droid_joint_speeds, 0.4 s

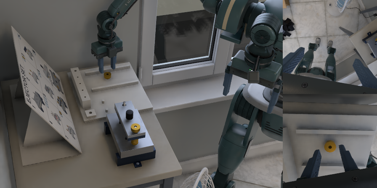R joints 49 114 -100 91 -67 44 -99, 132 -653 61, 1 1 -100, -90 43 -1, 41. L joints 117 9 -88 88 -63 97 -98, 385 -35 389, 0 0 -100, 0 -100 0, 110. Torso joints 485. Base. Camera 1318 185 1171, -66 -38 -65, -53 85 4

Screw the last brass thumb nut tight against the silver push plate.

[0.01, -0.02, -0.04, -0.01, 0.02, -0.04, -0.01, 0.62, 0.00, 0.00, 0.00, 0.00, 0.00, 0.00, 0.00, 0.00, 0.000, 0.000, 0.000, 0.000]
